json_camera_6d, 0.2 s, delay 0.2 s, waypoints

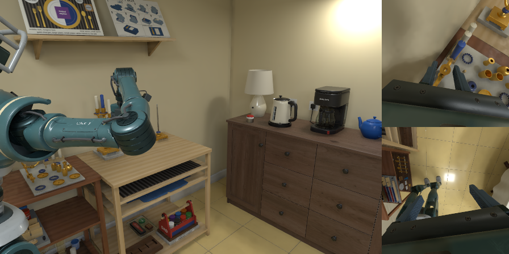R -208 41 881, 1 96 29, 88 13 -46, 110. L -993 154 1578, 32 49 81, 90 11 -42, 38. Base. Camera 696, -2 -96 -28
{"right": {"position": [-0.208, 0.041, 0.881], "rotation": [0.474, -0.258, 0.842, 0.880, 0.125, -0.458], "gripper": 0.110}, "left": {"position": [-0.993, 0.154, 1.578], "rotation": [0.296, -0.865, 0.406, 0.902, 0.113, -0.418], "gripper": 0.038}, "base": [0.000, 0.000, 0.000]}

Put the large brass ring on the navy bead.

{"right": {"position": [-0.208, 0.041, 0.881], "rotation": [0.475, -0.257, 0.841, 0.880, 0.122, -0.460], "gripper": 0.110}, "left": {"position": [-0.993, 0.156, 1.578], "rotation": [0.291, -0.865, 0.409, 0.902, 0.106, -0.419], "gripper": 0.011}, "base": [-0.001, 0.000, 0.000]}
